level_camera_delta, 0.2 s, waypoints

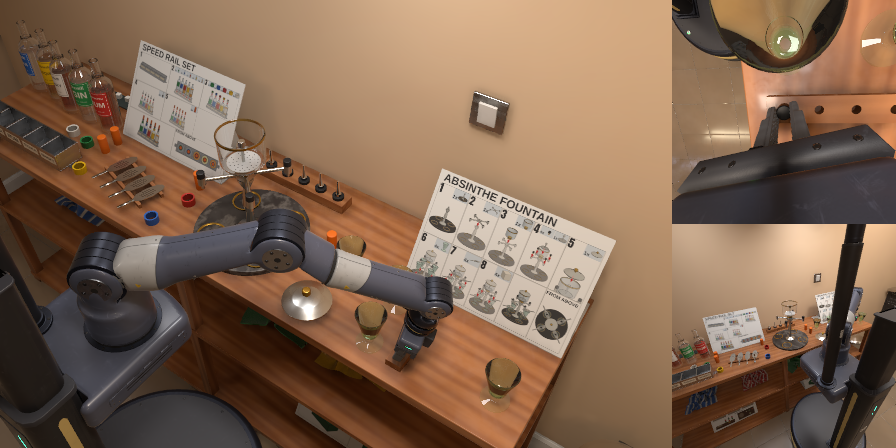R 142 1252 849, -24 97 9, 35 0 94, 19. Base. Camera 1290, 0 71 71, 100 0 0

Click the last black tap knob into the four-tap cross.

R500488500500500500482 B500500500
